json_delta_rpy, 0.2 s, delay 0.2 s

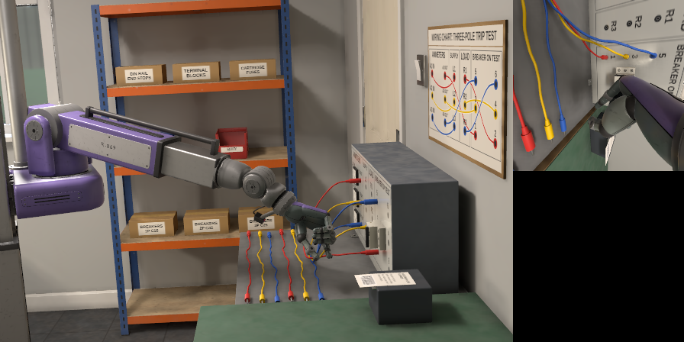R 587 -529 894, -1 -67 -74, 100 6 -7, 5, tips 15 30 122, 15 65 123, 6 37 86, -9 31 78, -18 32 70. Base. Camera -71 -1974 1391, 32 93 -18, 94 -34 -5

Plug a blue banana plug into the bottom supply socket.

{"arm": {"position": {"x": -8.2, "y": -13.7, "z": -14.8}, "rotation": {"roll": 0.1, "pitch": -0.7, "yaw": -6.0}}}
